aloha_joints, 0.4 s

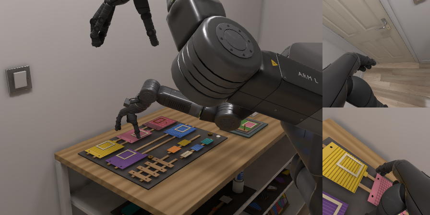R joints 33 29 -6 75 9 -74 33, 578 -452 71, 2 0 -100, 82 -58 2, 96, tips 15 -12 123, 23 106 124, 6 106 126, -10 40 66, -21 39 60. L joints 112 22 -61 88 74 -112 59, 468 82 530, 0 0 -100, -100 0 0, 96, tips 15 12 123, 21 -106 124, 4 -106 125, -13 -107 122, -28 -104 102. Torso joints 360. Base. Camera 331 787 646, 8 -93 -35, -100 -9 0
[1.948, 0.389, -1.063, 1.539, 1.286, -1.951, 1.031, 1.00, 0.015, 0.012, 0.123, 0.021, -0.106, 0.124, 0.004, -0.106, 0.125, -0.013, -0.107, 0.122, -0.028, -0.104, 0.102, 0.581, 0.512, -0.101, 1.313, 0.163, -1.298, 0.573, 1.00, 0.015, -0.012, 0.123, 0.023, 0.106, 0.124, 0.006, 0.106, 0.126, -0.010, 0.040, 0.066, -0.021, 0.039, 0.060, 0.360, 0.000, 0.000, 0.000]

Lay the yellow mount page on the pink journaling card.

[1.949, 0.388, -1.062, 1.541, 1.288, -1.952, 1.034, 1.00, 0.015, 0.012, 0.123, 0.021, -0.106, 0.124, 0.004, -0.106, 0.125, -0.013, -0.107, 0.122, -0.028, -0.104, 0.102, 0.839, 0.358, -0.213, 0.880, 0.032, -1.113, 0.610, 1.00, 0.015, -0.012, 0.123, 0.023, 0.105, 0.125, 0.006, 0.106, 0.126, -0.010, 0.041, 0.065, -0.021, 0.039, 0.060, 0.360, 0.000, 0.000, 0.000]
